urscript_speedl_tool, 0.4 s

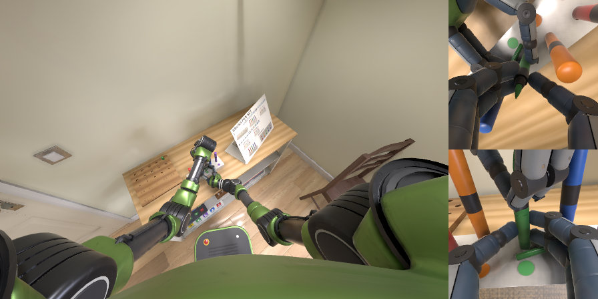R -125 875 425, -59 11 80, 81 0 59, 8, tips 0 -13 144, 12 12 146, -12 12 146. L -130 829 430, 10 99 0, -97 10 23, 9, tips 0 14 144, 12 -12 146, -12 -13 145. Base. Camera 939, 0 84 54, 100 0 0

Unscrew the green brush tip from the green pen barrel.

speedl(in_tool([0.000, 0.000, 0.000, 0.00, 0.00, 0.00]), a=5) # right
rq_move(255) # right
set_thumb([0.000, 0.000, 0.000]) # right
set_index([0.000, 0.000, 0.000]) # right
set_middle([0.000, 0.000, 0.000]) # right
speedl(in_tool([-0.002, -0.005, 0.000, 0.02, 0.23, 1.81]), a=5) # left
rq_move(223) # left
set_thumb([0.000, 0.005, 0.000]) # left
set_index([0.000, -0.007, 0.000]) # left
set_middle([0.000, -0.005, 0.000]) # left
set_base([0.000, 0.000, 0.000])
